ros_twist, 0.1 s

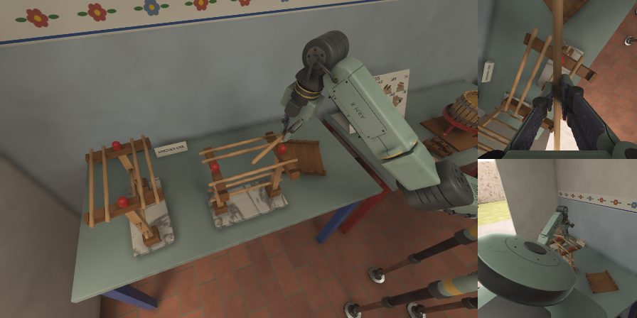R 725 339 1155, 18 2 -98, -98 -12 -18, 11. Base. Camera 461 756 1590, 49 -42 -76, -65 -76 0

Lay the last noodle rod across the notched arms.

twist: {linear: {x: -0.035, y: 0.216, z: -0.062}, angular: {x: -0.03, y: -0.16, z: -0.63}}
gripper: {position: 0.000}
cmd_vel: {linear: {x: 0.000, y: 0.000}, angular: {z: 0.00}}
